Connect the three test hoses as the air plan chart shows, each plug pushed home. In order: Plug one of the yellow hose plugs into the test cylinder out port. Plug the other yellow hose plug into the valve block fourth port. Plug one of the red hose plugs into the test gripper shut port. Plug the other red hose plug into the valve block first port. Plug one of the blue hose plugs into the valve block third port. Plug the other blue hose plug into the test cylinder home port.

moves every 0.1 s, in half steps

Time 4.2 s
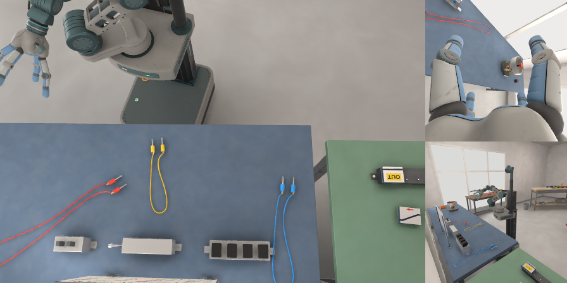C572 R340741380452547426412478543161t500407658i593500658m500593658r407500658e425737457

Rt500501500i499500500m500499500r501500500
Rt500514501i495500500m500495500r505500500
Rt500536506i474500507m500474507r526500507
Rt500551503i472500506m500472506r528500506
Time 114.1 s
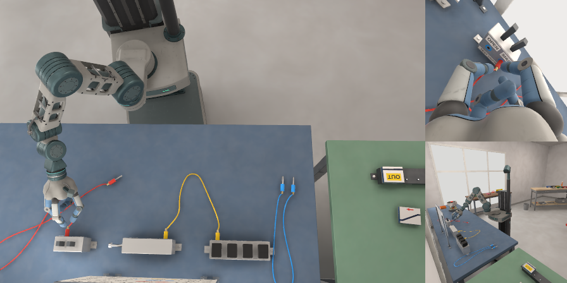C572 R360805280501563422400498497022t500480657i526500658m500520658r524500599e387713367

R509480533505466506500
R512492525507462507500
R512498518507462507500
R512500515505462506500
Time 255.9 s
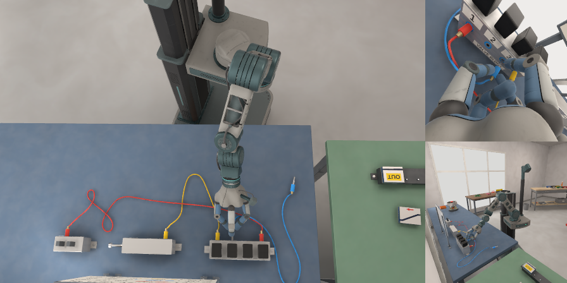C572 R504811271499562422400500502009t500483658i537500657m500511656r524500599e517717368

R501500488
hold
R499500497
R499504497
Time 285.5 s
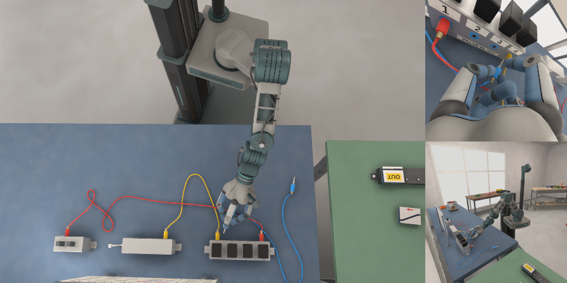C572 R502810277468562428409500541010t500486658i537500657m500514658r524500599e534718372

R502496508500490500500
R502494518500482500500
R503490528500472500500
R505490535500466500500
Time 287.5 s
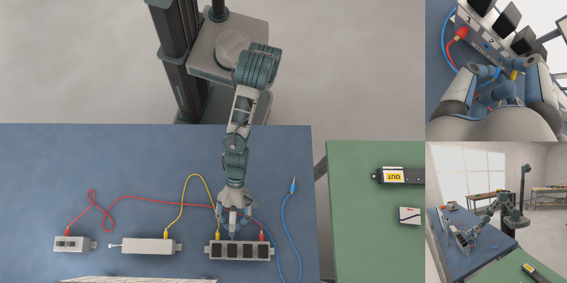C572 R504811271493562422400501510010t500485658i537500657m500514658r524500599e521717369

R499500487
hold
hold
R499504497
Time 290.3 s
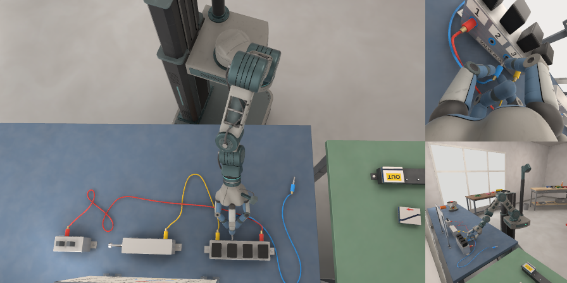C572 R504813273498562422400500502011t500485658i537500657m500514658r524500599e517717368

hold
Rt500501500
hold
Rm500497499
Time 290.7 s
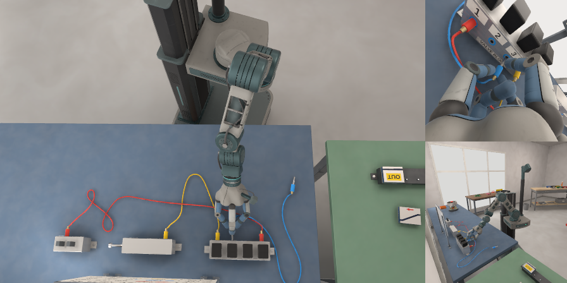C572 R504813273498562422400500502011t500484658i537500657m500514658r524500599e517717368

hold
hold
R498498496
R496498492
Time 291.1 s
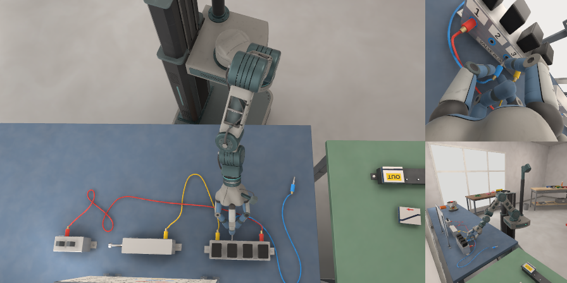C572 R504813273498562422400500502011t500484658i537500657m500514659r524500599e517717368

R497498491
R500498490
R501498491
R500498493
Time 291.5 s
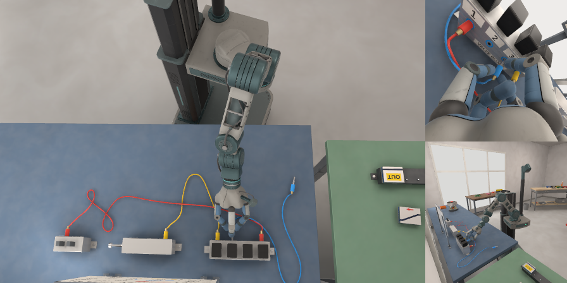C572 R504813271498562422400500502011t500484658i537500657m500515659r524500599e517718367

R501498496
hold
hold
hold
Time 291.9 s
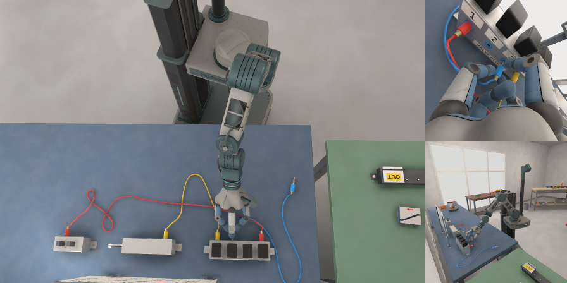C572 R504813270498562422400500502008t500485658i537500657m500513658r524500599e517718367

Rt500505500i489500501m500493497
Rt500515495i489500500
Rt500521492m500490495
Rt500523489m500486493
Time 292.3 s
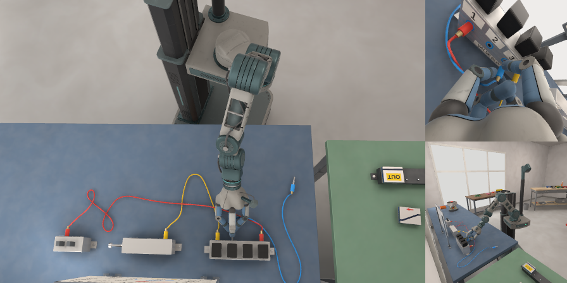C572 R504813270498562422400500502000t500494657i530500658m500511657r524500599e517718366

Rt500522487i494500499m500482489
Rt500519486i491500498m500478486
Rt500514486i487500497m500477485
Rt500508489i483500496m500477485
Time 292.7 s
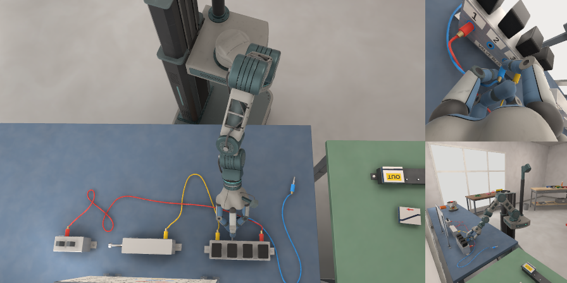C572 R505813270498562422400500502000t500496655i530500659m500509657r524500599e517718366

hold
Rt500498502i495500498m500496498
Rt500498504i491500496m500494496
Rt500499505i488500495m500491494
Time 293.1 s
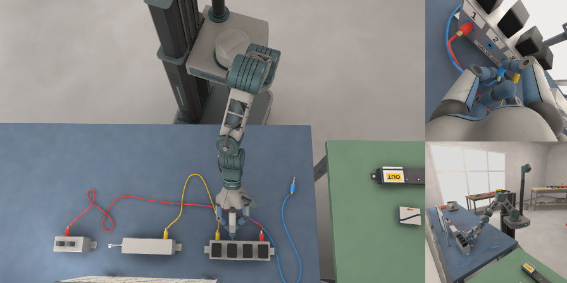C572 R504813270498562421400500502000t500492657i530500658m500509657r524500599e517718366

Rt500501502i484500493m500488491
R500498500t500504499i482500492m500485489
R500502500t500506495i480500492m500483488
R502504501
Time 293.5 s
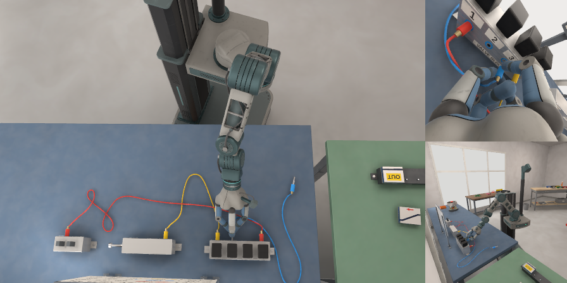C572 R504813270498562421400500502000t500492658i529500657m500508655r524500599e517719366

R501508498
R501508498t500503496i496500500m500496499
R501510496t500504495i494500500m500494498
R501510491t500505495i491500500m500491498
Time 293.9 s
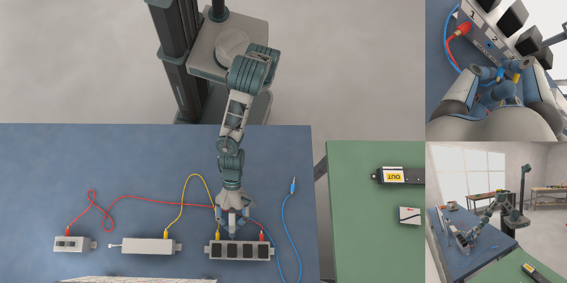C572 R504814270498561421400500502000t500492656i530500658m500508656r524500599e517719365

R501512488t500507495i487500499m500489496
R502510489t500508496i481500496m500488494
R501506496t500504500i479500492m500494496
Rt500502501i479500491m500498497
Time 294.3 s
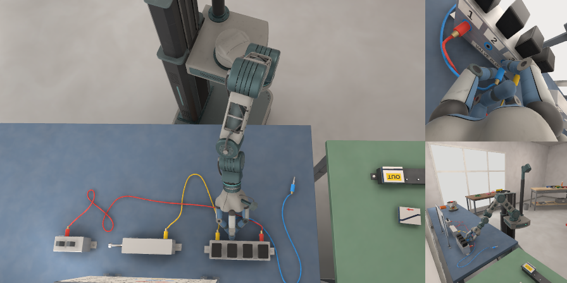C572 R504814268498561421400500502000t500493656i528500660m500507657r524500599e517720364

Rt500501501i482500492m500498498
Ri484500492m500498497
R503508499t500502499i485500493m500495496
Rt500504498i486500493m500493494
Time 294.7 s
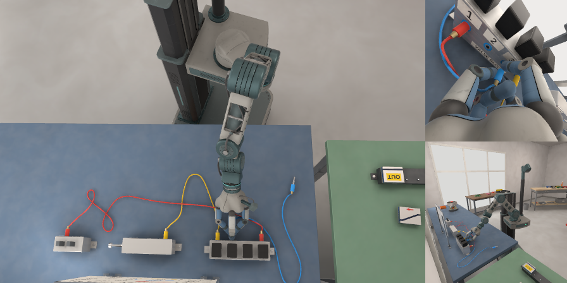C572 R504815267498561421400499502000t500493657i528500658m500507655r524500599e517720364

Rt500504497i485500492m500492493
Rt500505496m500490493
Ri483500492m500488493
Rt500490501i482500493m500503498
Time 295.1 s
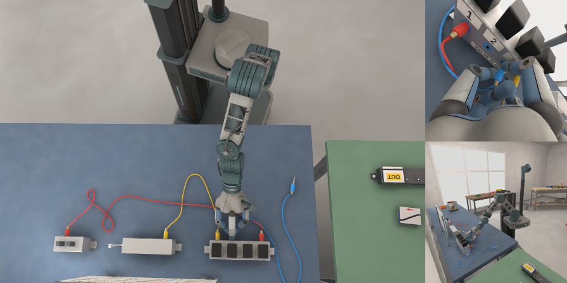C572 R504815267498561421400499502000t500493656i528500657m500507654r524500599e517720364

Rt500488502i481500494m500511500
Rt500489502
Rt500489501i486500497m500511499
Rt500495501i496500501m500509501
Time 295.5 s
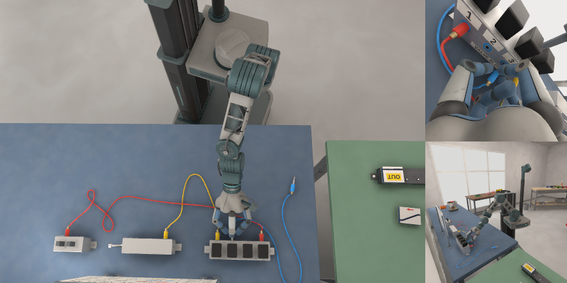C572 R504814267498561421400499502024t500477658i517500655m500520654r524500599e517720364

Rt500499500i505500503m500503501
Rt500504500i514500504m500499502
Ri518500503m500497501
Ri517500501
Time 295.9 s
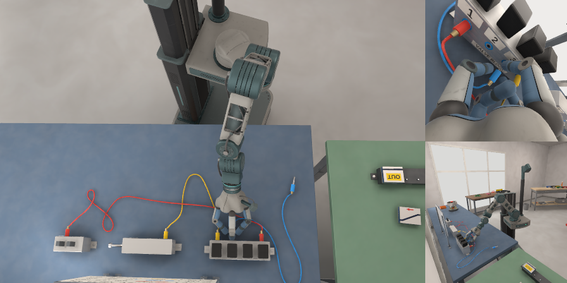C572 R504815268498562422400500502022t500479658i531500659m500521656r524500599e517720364

Ri513500500
Ri502500499
Ri493500499
hold
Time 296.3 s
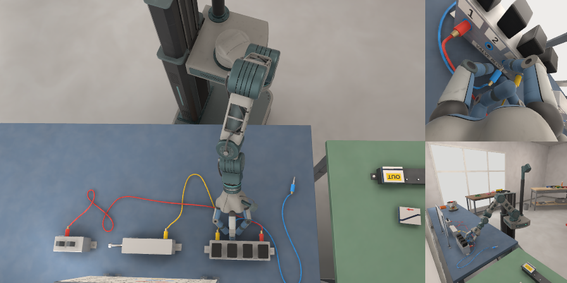C572 R504815268498562422400500502021t500480658i533500658m500520656r524500599e517720364

R500500500
R500494500m500500501
R500488500
R499486504
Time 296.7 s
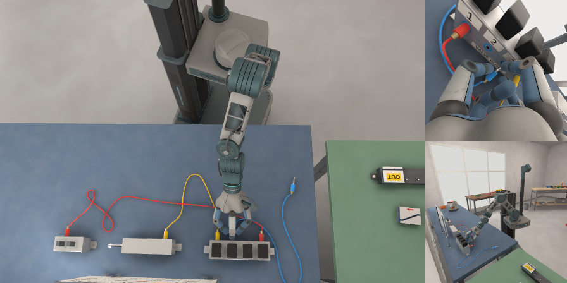C572 R504814268498562422400500502021t500480658i528500657m500520656r524500599e517720364

R500490510m500500501
R500494517
R500498524
R500504524
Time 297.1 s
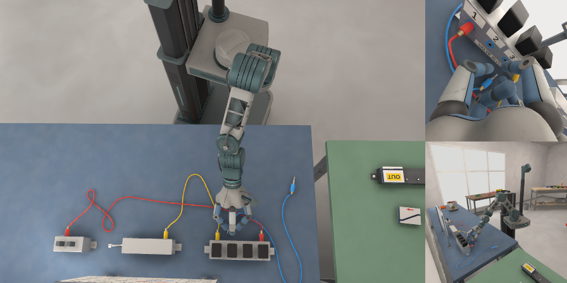C572 R504813272498562422400500502022t500480658i528500657m500520657r524500599e517718367

R499506519
R500506510
hold
hold
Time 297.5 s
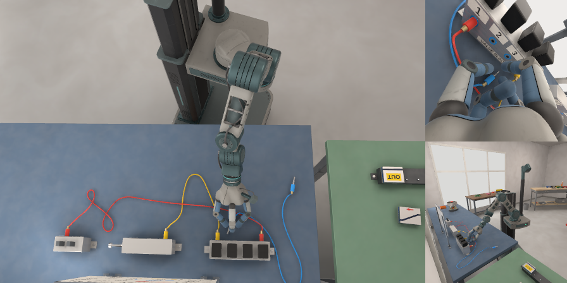C572 R504814274498562422400500502022t500480658i528500657m500520657r524500599e517717368

hold
hold
R504498512503506499500
R508494524506514499500
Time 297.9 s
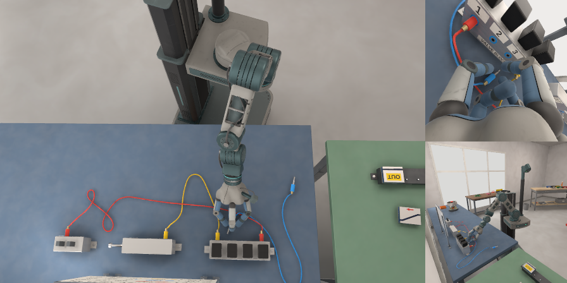C572 R505814275496563423400500505022t500480658i528500657m500520657r524500599e518717369

R514492536506522499500
R514490541508526498500
R514490543508528498500
R514490543508528498500
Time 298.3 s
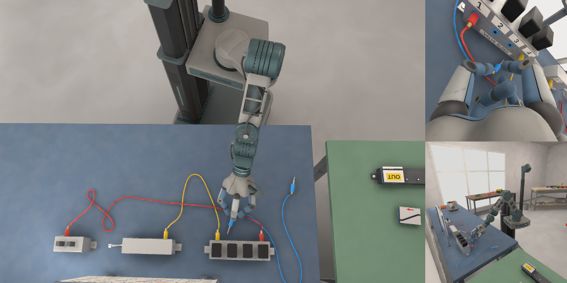C572 R507812283485567427402501521022t500480658i528500657m500520657r524500599e528714376

R512492535507524500500
R508494524506518502500
R504498512
R502498504
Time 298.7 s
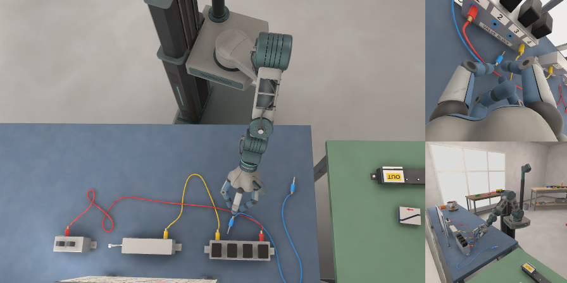C572 R508811289476569432406500533022t500480658i528500657m500520657r524500599e534712380

hold
R500500500
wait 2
R494508481494500501500
R485518461489500502500
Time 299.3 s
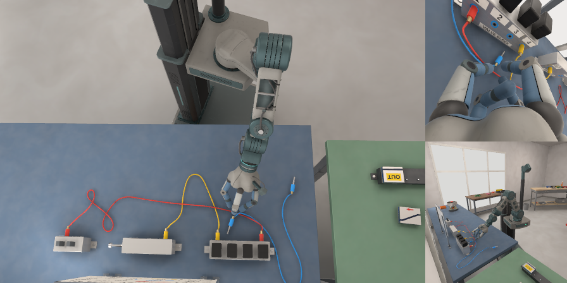C572 R508811288476569432406500533022t500480658i528500657m500520657r524500599e534713379

R483524454488500504500
R485524458488500504500
R492522473
R495522487496500502500
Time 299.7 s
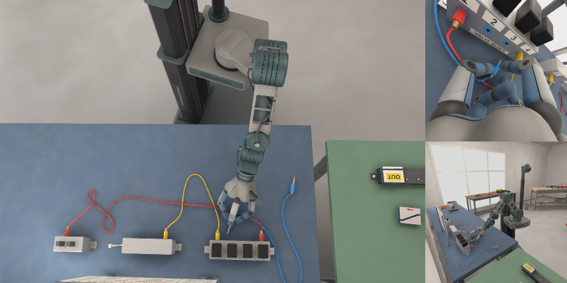C572 R505816279474563426406500533022t500480658i528500657m500520657r524500599e532719370

R498520496
R501518498
R500512500
hold
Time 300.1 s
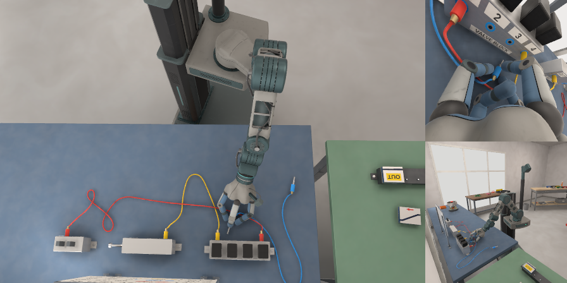C572 R505819278474561426406500533021t500480658i528500657m500520657r524500599e531721367

Rt500499500
Rt500499499
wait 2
R502504501m500501501
Rt500500501
Rt500507501i506500499m500495500
Ri506500500
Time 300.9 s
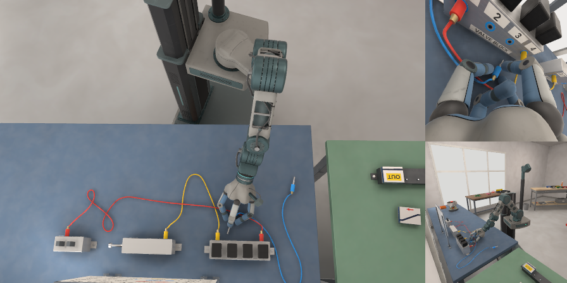C572 R505819278474561426406500533021t500480657i528500657m500520657r524500599e532721367

Rt500507501i507500501m500495500
Rt500507501i505500501m500493498
Rt500507501m500491497
Rt500509498i502500500m500491496
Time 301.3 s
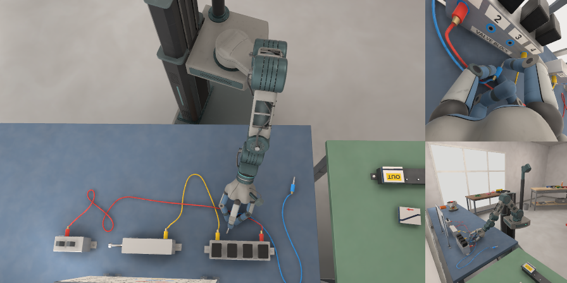C572 R505819278474561425406500533010t500487660i535500657m500516658r524500599e532721367

Rt500510495
Rt500503497
Rt500497499
Rt500493500
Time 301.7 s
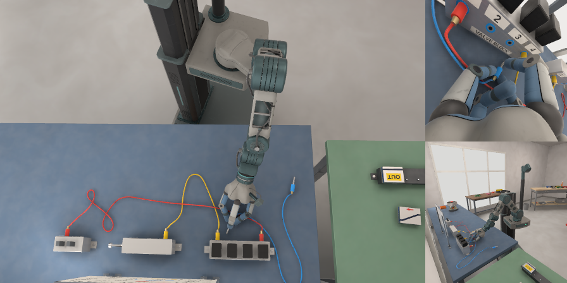C572 R505819278474561425406500533009t500488660i536500657m500516658r524500599e531721367

Rt500493499
Rt500497498
Rt500504497
Rt500510497
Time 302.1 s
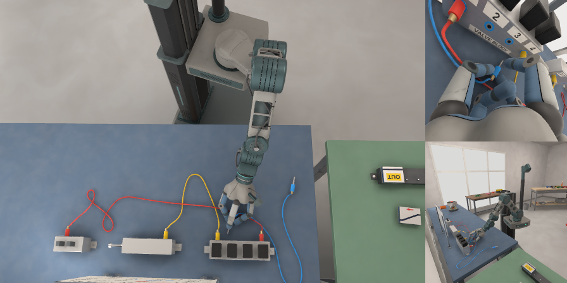C572 R504819278474561425406500533010t500482657i536500657m500511656r524500599e531721367

Rt500501501
R501502503
Rt500498500m500494497
R502502501m500493497
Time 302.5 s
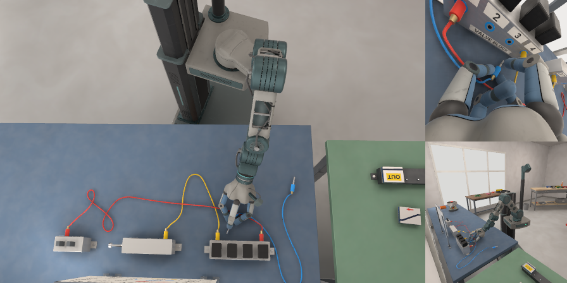C572 R504819278474561426406500533010t500483658i536500657m500512656r524500599e531721367

R502500501t500500499m500494497
Rm500495498
R500498500t500502499m500497498
hold
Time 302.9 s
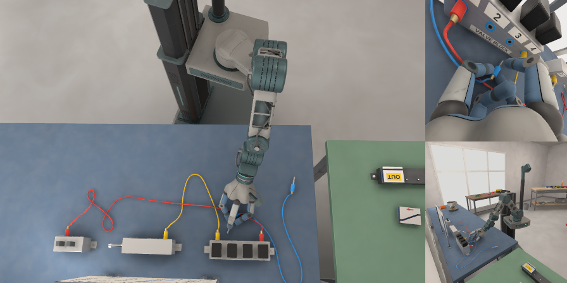C572 R505819278474562426406500533011t500481658i536500657m500510656r524500599e531721367

R500496500
R500494500
R500492500m500497499
R500486500
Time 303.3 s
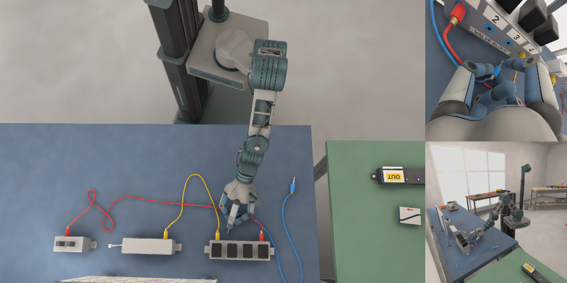C572 R505818278474562426406500533011t500481658i536500657m500511656r524500599e532720368

R502478501
R502466501
R500460500
R497472501
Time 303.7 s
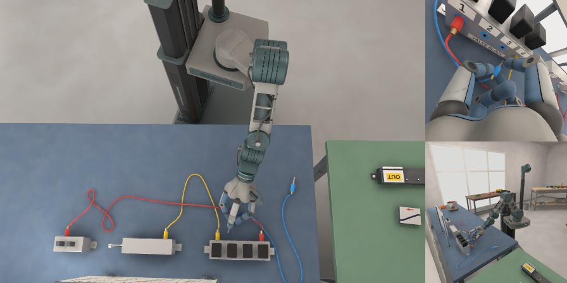C572 R505811278474562426406500533011t500481658i536500657m500511656r524500599e532717372

hold
R500500500
hold
hold
R499500502500498500500
